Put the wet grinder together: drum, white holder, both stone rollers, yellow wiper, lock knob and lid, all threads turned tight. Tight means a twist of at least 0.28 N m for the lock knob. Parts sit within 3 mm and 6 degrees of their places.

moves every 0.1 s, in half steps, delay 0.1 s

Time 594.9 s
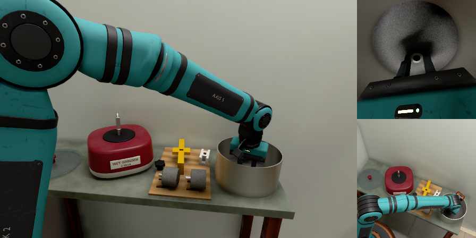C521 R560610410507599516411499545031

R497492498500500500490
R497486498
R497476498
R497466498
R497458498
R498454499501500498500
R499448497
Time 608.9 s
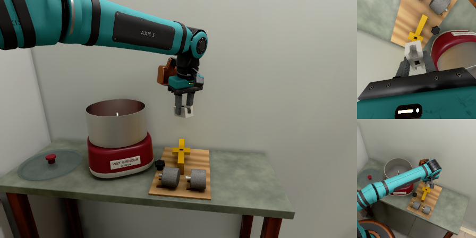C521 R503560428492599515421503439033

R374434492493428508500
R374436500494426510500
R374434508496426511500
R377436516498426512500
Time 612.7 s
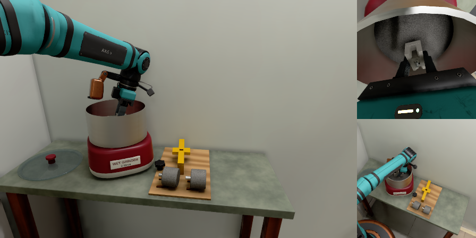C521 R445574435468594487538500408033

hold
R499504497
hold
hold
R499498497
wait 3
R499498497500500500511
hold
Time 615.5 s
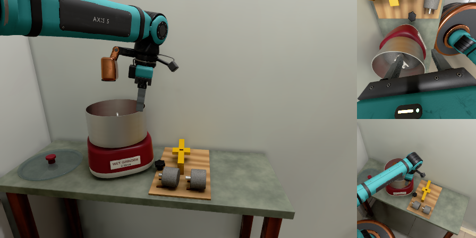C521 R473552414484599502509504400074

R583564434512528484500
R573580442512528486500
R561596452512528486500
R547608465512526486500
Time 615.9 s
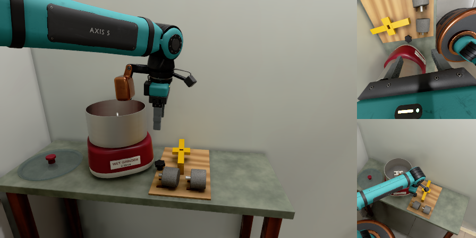C521 R488563402494599511493511401074

R534612476511524488500
R519606486509518491500
R509590491506512494500
R503568495
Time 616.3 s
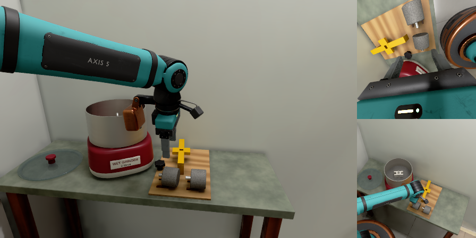C521 R495582397503598518480518404074

R499544497
R499524497
hold
hold
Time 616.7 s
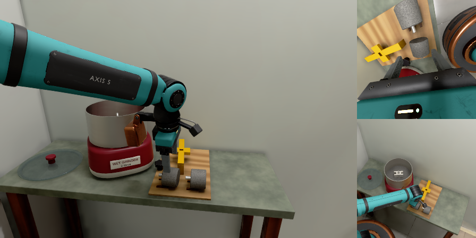C521 R496592397504598519477519405074

hold
R500518500499502493500
R500540500498504487500
R498560499498504487500
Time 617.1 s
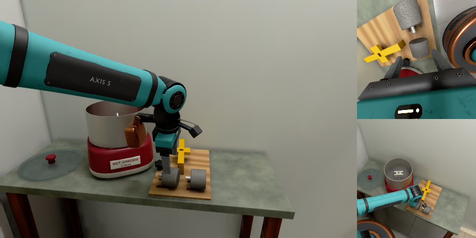C521 R496593397505598519477520405074

R498564499
R498558499499500497500
R500544500
R500526500
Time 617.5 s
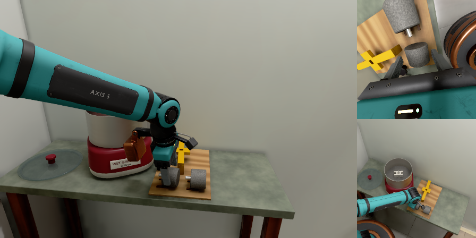C521 R496604397511598518477520405074

hold
hold
R498498499500500500476
hold
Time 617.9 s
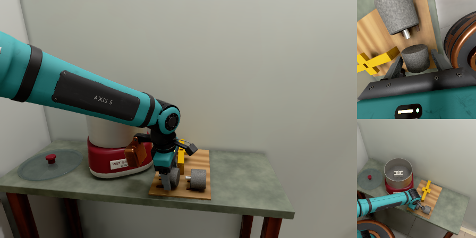C521 R496607397511598517477520405074

hold
hold
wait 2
R498470499
R498440499500498500500
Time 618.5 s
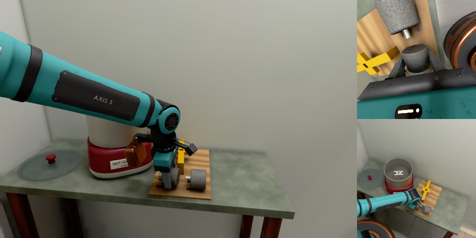C521 R496607397511598517477519405059

R495404502498492499500
R492382507497486498500
R485372515494482499500
R481370522492478498500
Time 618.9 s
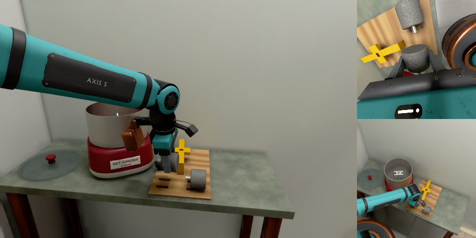C521 R495591398511598516483518403059

R472374530492476498500
R464378540492474498500
R456386551492476498500
R450394561491476500500
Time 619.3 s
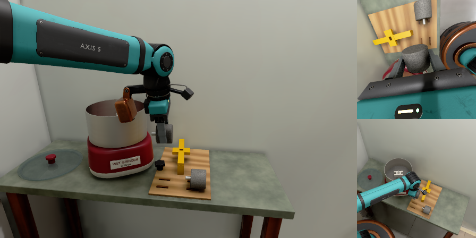C521 R490569404510599513497513401059

R443406569493476501500
R437416575493474501500
R434426582493474501500
R428436588493474501500
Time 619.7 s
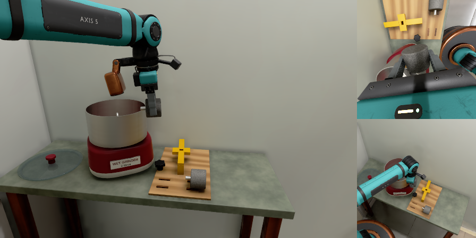C521 R480553416509599509512508401059

R425452593493474501500
R422474594493476501500
R430512585493476501500
R440548570495478502500
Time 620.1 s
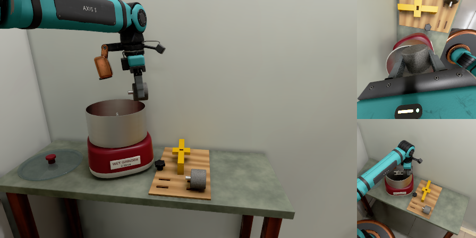C521 R467546433508600505527503404059

R459576548496482503500
R475586528497486501500
R489576512
R496554503
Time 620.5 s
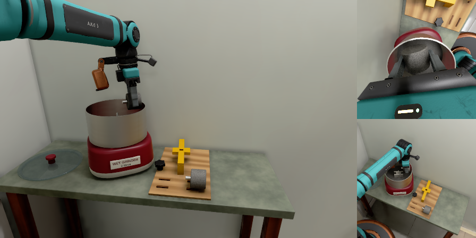C521 R460559441507600503538500407059

R498528499
R499510497
hold
hold
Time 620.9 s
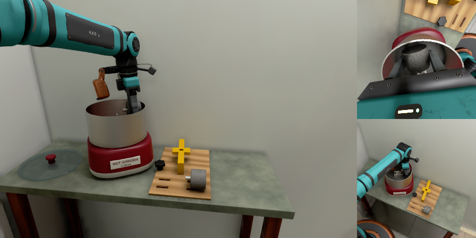C521 R460565442507600503538500408059

R501506498
R501516498
R501526498
R499526497
R499526497497500501500
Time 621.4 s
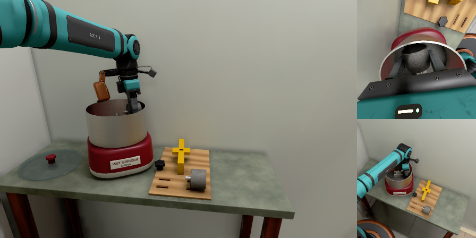C521 R460568442507600503538500408059

R499526497
R498526499
R499526497
R499522497
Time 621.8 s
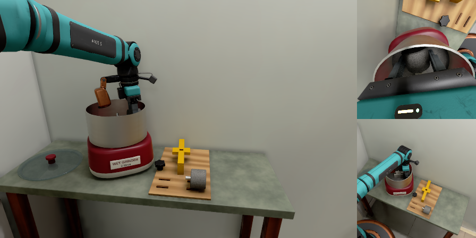C521 R460573442506600502538499408059

R499518497
hold
R498502499
hold
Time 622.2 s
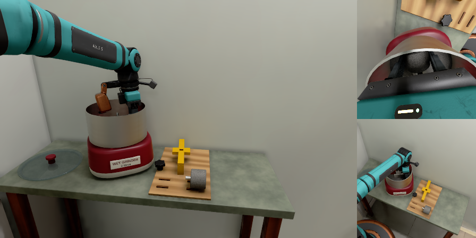C521 R460577441506600502538499408059

hold
R499500497502500501511
hold
hold
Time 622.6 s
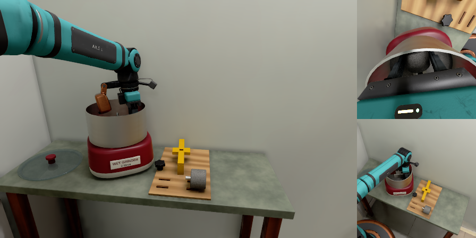C521 R460578441506600502538500408069

hold
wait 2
R501468498
R501438498
R502402497500502500500
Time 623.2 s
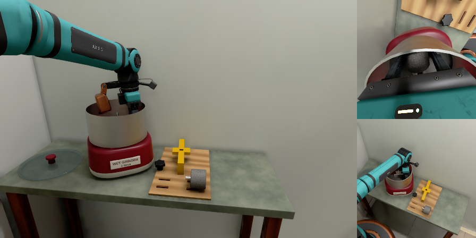C521 R460577441506600502538500408070

R506384494500504500504
R519378483497510501500
R536390468497516501500
R559426448496520503500
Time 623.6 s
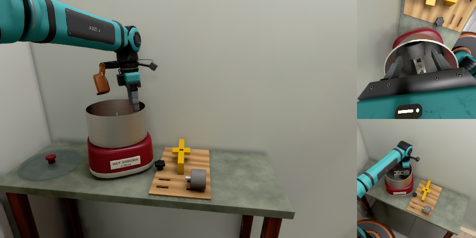C521 R461558440506600502536500407074

R579466432496520503500
R591510423496520503500
R594540422496522503500
R591560423496522503500
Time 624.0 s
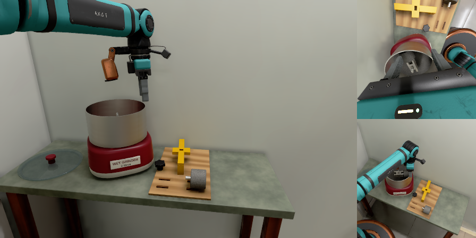C521 R474550430504600499524498403074

R588570425495522502500
R585574426496522500500
R584574428496522500500
R585576426496522500500
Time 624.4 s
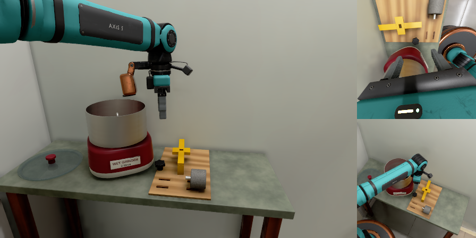C521 R490561417502600496511496401074

R587576427495522502500
R587576427495524502500
R583576430495522502500
R575576436496518500500
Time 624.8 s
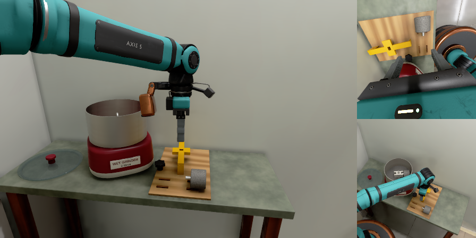C521 R505575404500600494497494400074

R562572447498512499500
R537564466498506499500
R516550484
R503530495
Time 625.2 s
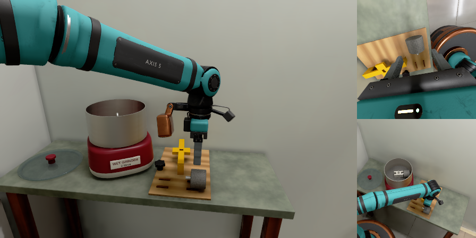C521 R517588395498600492489492401074

hold
R498502499
hold
hold
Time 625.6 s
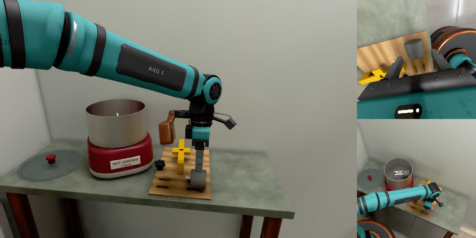C521 R518592394499600492489492401074

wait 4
R496496500
hold
hold
R498498499
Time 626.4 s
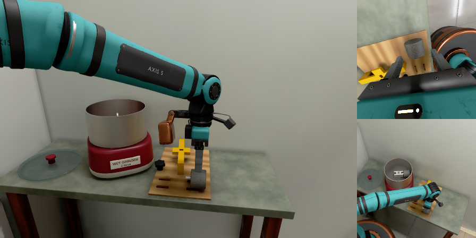C521 R517592394499600492489492401074

hold
R498502499
R498518499
R498540499
R498558499
R498566499
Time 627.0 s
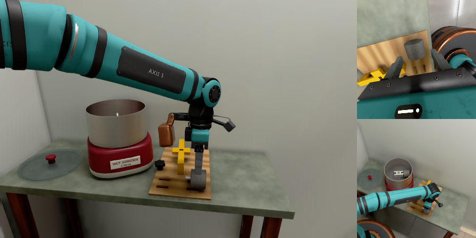C521 R517595394499600492489492401074

R498558499
R497544498
R497524498
hold
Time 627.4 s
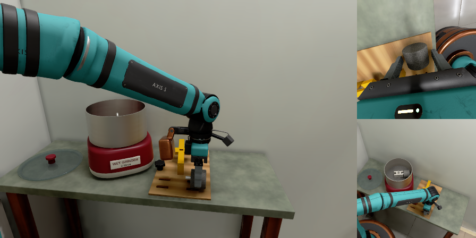C521 R517606394499600491489491401074

R498500499
R498498499500500500476
hold
hold
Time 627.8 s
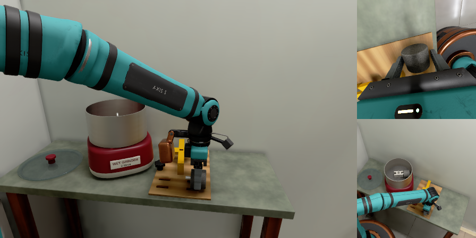C521 R517608394499600492489492401059

hold
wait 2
R498470499501502498500
R498440499501506498500
R498402499501520498500
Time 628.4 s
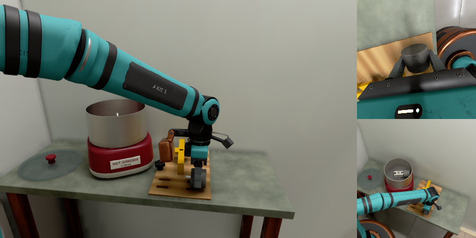C521 R517606394499600492488492401059

R496382500500538496500
R489372503500556496500
R480374507501568494500
R468378512503574495500
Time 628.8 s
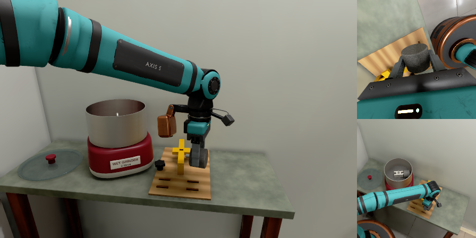C521 R516586395499600492464492407059

R456384517503576495500
R442394522503576495500
R428404526501576494500
R415418533501576494500
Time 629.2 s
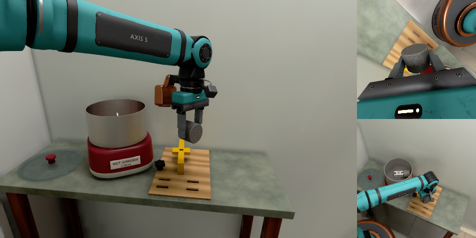C521 R508566398499600494425496434059

R405430539502576497500
R397444541504578497500
R391458542504578497500
R389468543504578497500
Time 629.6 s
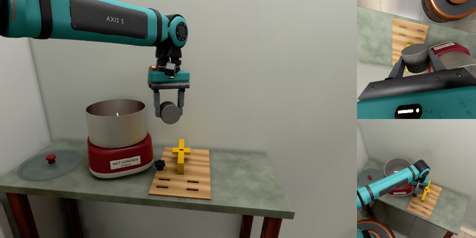C521 R492554405500600495403498476059

R386474544504576497500
R387478547504576497500
R385480546504576497500
R385482546503578499500
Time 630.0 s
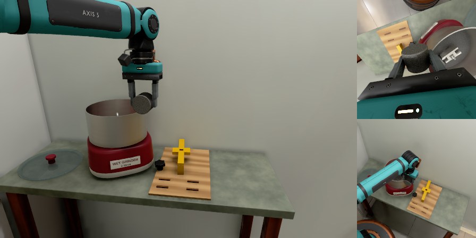C521 R472550413500600497403501523059

R385486546503578499500
R387494547503578499500
R387502547503576499500
R388520545503576499500
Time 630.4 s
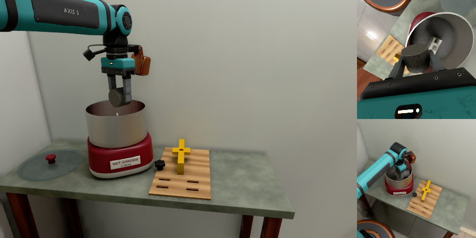C521 R452548422500600498425501566059

R393538543503570499500
R415560533502556501500
R442572522502538501500
R469568510502520501500
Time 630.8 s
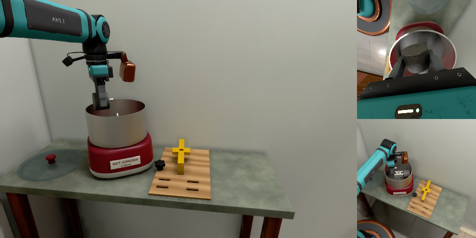C521 R434556429501600499456501590059

R486554504502508501500
R497530501
hold
hold
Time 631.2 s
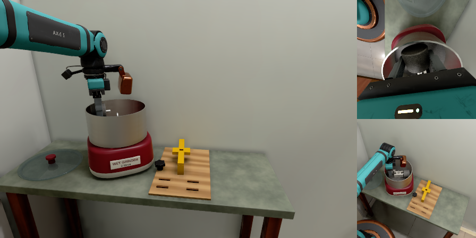C521 R432565430500600500462500592059

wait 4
R502498497
hold
hold
hold
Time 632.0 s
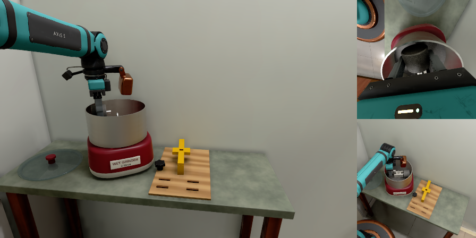C521 R432565430500600500462500592059

R501506498
R501516498
R501524498
R501526498
R501528498
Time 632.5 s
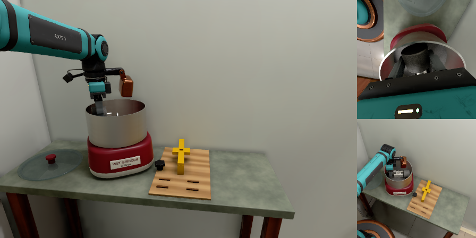C521 R432568430500600500462500592059

R498528499
R498526499
R499526497
R501522498
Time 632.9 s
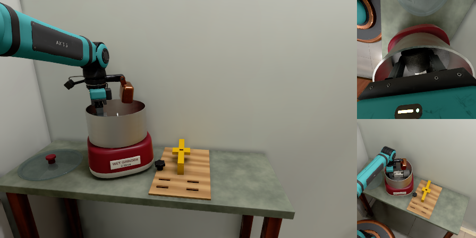C521 R432574430500600500462500592059

R501518498
R499510497
R499504497
hold
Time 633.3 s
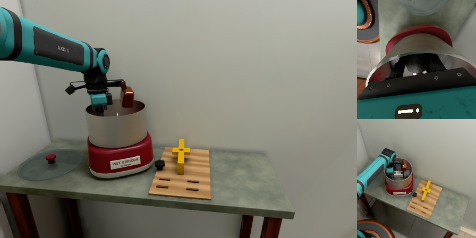C521 R432578430500600500462500592059

hold
R500498500502500501511
hold
hold
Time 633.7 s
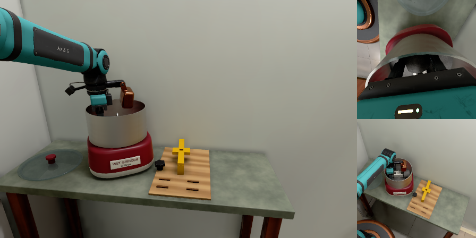C521 R432578430500600500462500592069

hold
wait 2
R499472497
R501444498
R506410497500496500500
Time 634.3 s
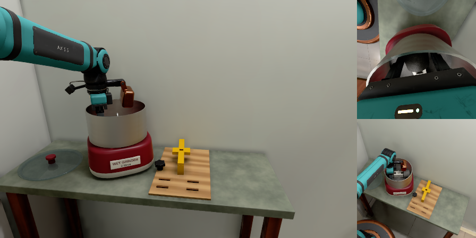C521 R432576430500600500462499592070

R515392497500492500466
R541396496500480500500
R570410493500470500500
R596438492498462499500
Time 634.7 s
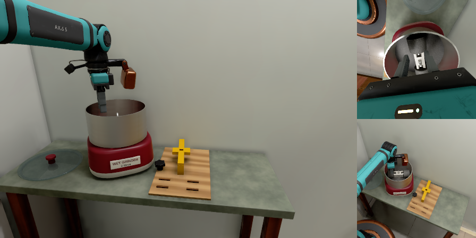C521 R436558430500600501455499589036

R612460492498458499500
R619482491500456500500
R622496490501456498500
R623506489501456498500
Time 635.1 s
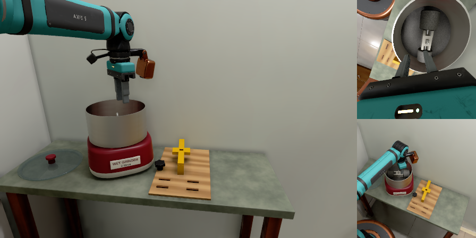C521 R456552429499600500434499575036

R620512489499456497500
R619522491499456497500
R617532492501458498500
R611546491501458498500
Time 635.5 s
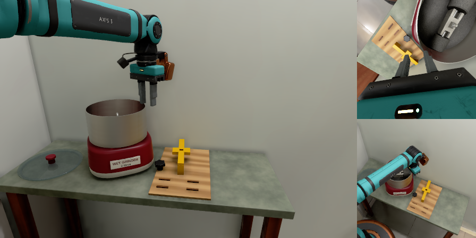C521 R478554427500600500416500554036

R603558491500456500500
R592574492498456499500
R579588494499456497500
R560602495501458498500
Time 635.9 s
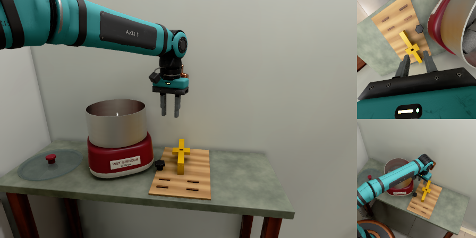C521 R496566426499600500404499530036

R544608495501460498500
R527604497500468500500
R515594497501478498500
R505572498501488498500
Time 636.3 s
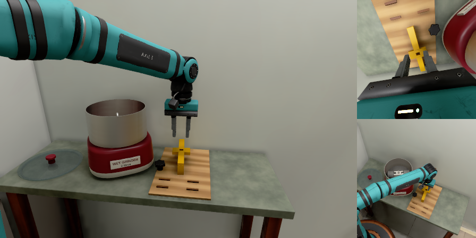C521 R504585426499600500400499507036

R501552498
R498528499
R498512499
hold
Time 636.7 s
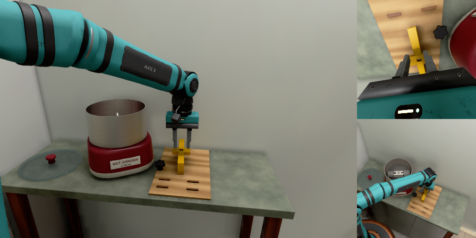C521 R505594426500600500400500503036

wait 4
R496496500
hold
hold
R498498499
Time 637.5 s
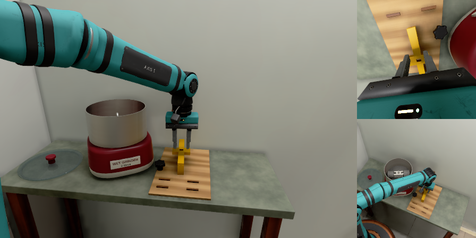C521 R504594426500600500400500503036

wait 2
R498524499
R498548499
R497562498
R498552499
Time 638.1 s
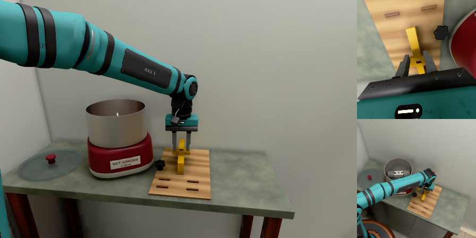C521 R504598426500600500400500503036

R497532496
R499514497500500500500
hold
R498498499500500500480
